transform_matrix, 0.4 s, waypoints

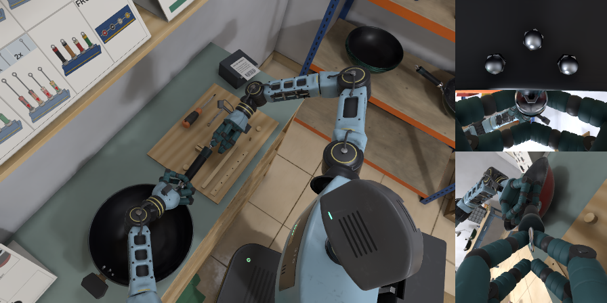R 412 -268 148, 25 92 -31, 44 -39 -81, 0, tips 18 -8 130, 19 5 130, -19 6 131, -19 -7 131. L 465 -136 114, -24 -90 -37, 97 -26 0, 19, tips 19 18 108, 19 -18 107, -19 -4 107, -19 4 106. Base. Camera 275 225 1090, 9 -46 -88, -93 -36 9
right matrix: 0.860 0.442 0.253 0.412 -0.068 -0.392 0.918 -0.268 0.505 -0.807 -0.307 0.148; gripper: 0.000; thumb: 0.018 -0.008 0.130; index: 0.019 0.005 0.130; middle: -0.019 0.006 0.131; ring: -0.019 -0.007 0.131
left matrix: 0.097 0.965 -0.243 0.465 0.360 -0.261 -0.895 -0.136 -0.928 -0.001 -0.373 0.114; gripper: 0.019; thumb: 0.019 0.018 0.108; index: 0.019 -0.018 0.107; middle: -0.019 -0.004 0.107; ring: -0.019 0.004 0.106
base: 0.000 0.000 0.000

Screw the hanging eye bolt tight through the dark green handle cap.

right matrix: 0.962 -0.113 0.249 0.411 -0.272 -0.287 0.919 -0.263 -0.032 -0.951 -0.307 0.157; thumb: 0.018 -0.006 0.129; index: 0.019 0.002 0.129; middle: -0.019 0.003 0.129; ring: -0.019 -0.004 0.129
left matrix: 0.097 0.965 -0.244 0.465 0.362 -0.262 -0.895 -0.136 -0.927 -0.002 -0.374 0.114; gripper: 0.005; thumb: 0.019 0.001 0.095; index: 0.019 0.007 0.081; middle: -0.019 0.016 0.083; ring: -0.019 -0.016 0.083
